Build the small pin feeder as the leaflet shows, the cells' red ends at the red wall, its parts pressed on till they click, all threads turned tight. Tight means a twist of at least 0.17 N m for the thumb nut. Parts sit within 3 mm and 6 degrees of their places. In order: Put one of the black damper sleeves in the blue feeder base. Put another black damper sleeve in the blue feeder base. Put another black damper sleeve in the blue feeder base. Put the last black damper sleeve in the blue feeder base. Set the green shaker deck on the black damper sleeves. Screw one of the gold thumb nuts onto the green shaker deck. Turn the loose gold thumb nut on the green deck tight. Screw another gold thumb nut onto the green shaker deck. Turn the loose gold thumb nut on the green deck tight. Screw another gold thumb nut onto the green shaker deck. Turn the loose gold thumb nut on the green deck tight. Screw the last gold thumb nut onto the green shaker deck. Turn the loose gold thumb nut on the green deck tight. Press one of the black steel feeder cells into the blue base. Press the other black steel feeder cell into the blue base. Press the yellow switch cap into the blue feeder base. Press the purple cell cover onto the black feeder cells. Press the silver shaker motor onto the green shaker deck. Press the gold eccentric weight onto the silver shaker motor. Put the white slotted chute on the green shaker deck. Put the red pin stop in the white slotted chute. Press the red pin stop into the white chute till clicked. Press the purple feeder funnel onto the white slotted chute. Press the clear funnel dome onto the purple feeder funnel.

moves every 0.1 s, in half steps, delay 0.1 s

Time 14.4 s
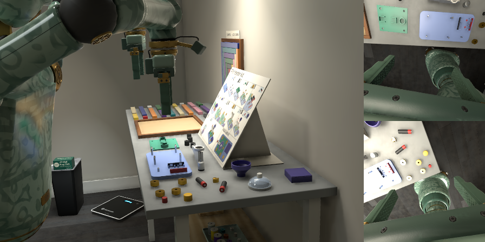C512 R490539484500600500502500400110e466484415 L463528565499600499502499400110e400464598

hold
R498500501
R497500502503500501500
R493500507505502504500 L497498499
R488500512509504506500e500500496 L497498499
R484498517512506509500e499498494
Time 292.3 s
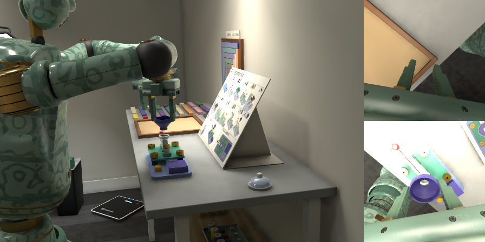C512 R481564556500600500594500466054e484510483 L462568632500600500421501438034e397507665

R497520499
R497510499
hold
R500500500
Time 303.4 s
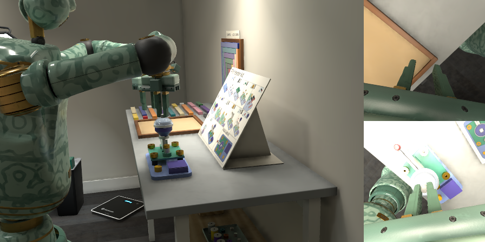C512 R481559556500600503594501466011e484507481 L462567632500600500421501438034e397507665

R500504500
hold
hold
R498500501
R498498501
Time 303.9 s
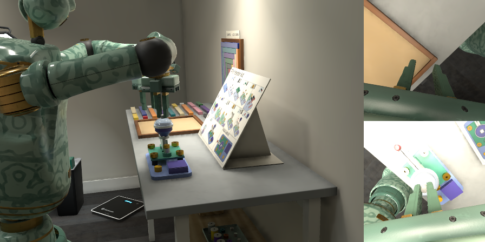C512 R481559556501600504594501466011e484507481 L462568632500600500421500438034e397507665

R498500501
R500502500
hold
hold
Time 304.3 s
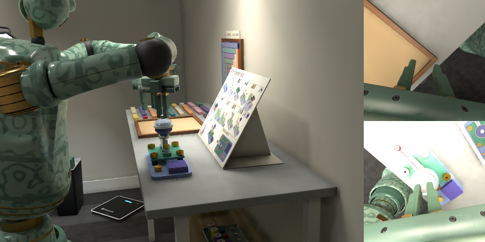C512 R481559556501600504594501466011e484507482 L462568632500600500421500438034e397507665

hold
R497508499
R499518498
R499520498
R500524500
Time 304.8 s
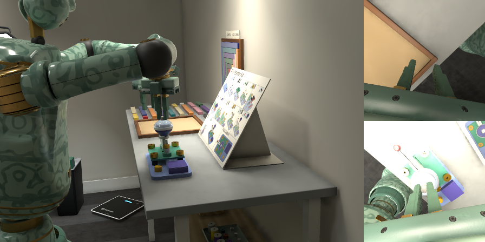C512 R481561556501600504594501466011e484508481 L462567632501600500421501438034e397507665

R500526500
hold
hold
R500518500
R500510500
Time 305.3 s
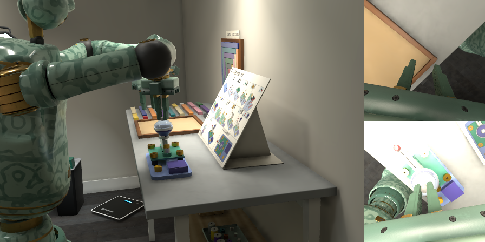C512 R481561556501600504594500466011e484508481 L462567632501600500421501438034e397507665

R499504498
R497500499
R497498499500500500500
hold
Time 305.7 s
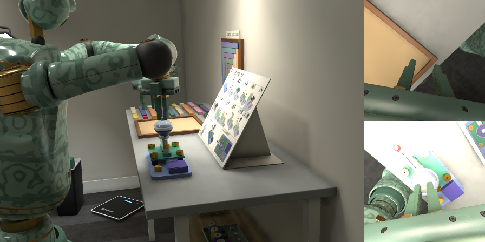C512 R481561556501600504594500466011e484508481 L462567632500600500421500438034e397507665

hold
R499498498500500500540
R500498500500500500540
R498498501500500500540
R497500499500500500519
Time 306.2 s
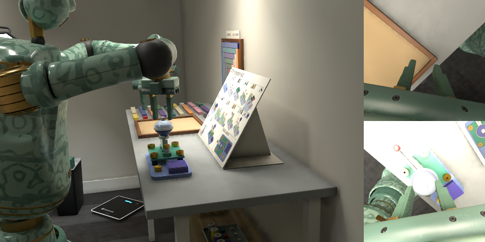C512 R481561556501600504594500466051e484508481 L462567632500600500421501438034e397507665

hold
hold
R500488500
R499470498
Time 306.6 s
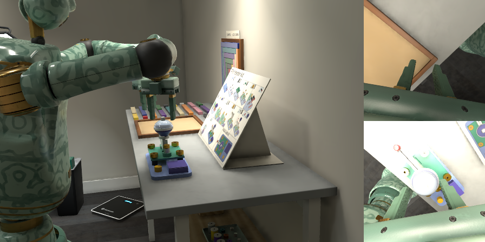C512 R481560556501600504594500466060e484507481 L462568632500600500421500438034e397507665

R492462479
R481466446498500501500
R473478421497500502500
R470490408494500501500e498486424
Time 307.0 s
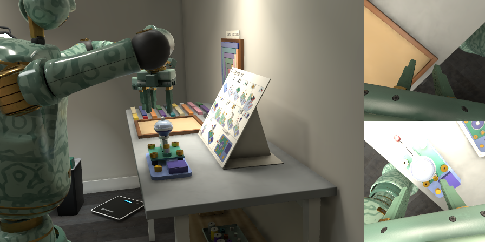C512 R477553546501600503594500466060e483501472 L462567632500600500421500438034e397507665

R472498416e496494432
R479500438497500502500e495496449
R485500464e496498474
R493500485
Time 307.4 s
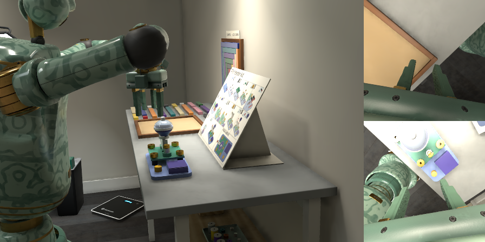C512 R473553532500600501594500466060e482500460 L462567632500600500421500438034e397507665

hold
hold
hold
hold
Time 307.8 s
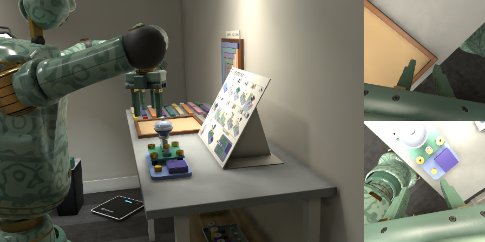C512 R472553532500600501594500466060e482500460 L462567632500600500421500438034e397507665

hold
hold
hold
hold
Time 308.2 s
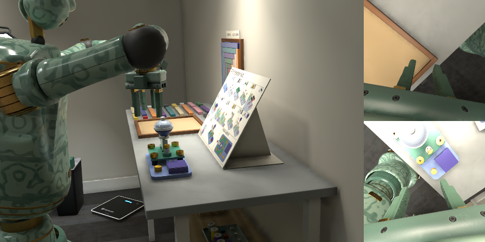C512 R472553532500600500594500466060e482500460 L462567632500600500421500438034e397507665

done
